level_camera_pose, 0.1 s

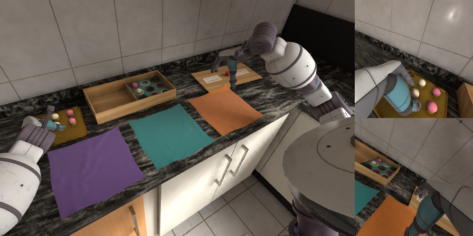R 247 491 792, 0 100 0, -48 0 88, 119, tips 21 -14 152, 30 130 154, 6 130 155. L -464 633 571, 16 71 69, 98 0 -22, 26, tips 21 -26 153, 22 -90 155, 9 -54 92. Base. Camera 662, 5 70 72, 100 -7 0
R562623448500600500452500588119t500500500i500500500m500500500 L384658393516571569598500478026t500500500i500500500m500500500 B500500500

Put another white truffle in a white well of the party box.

L384658393516571569598500478024t500498500i500503500m500500499
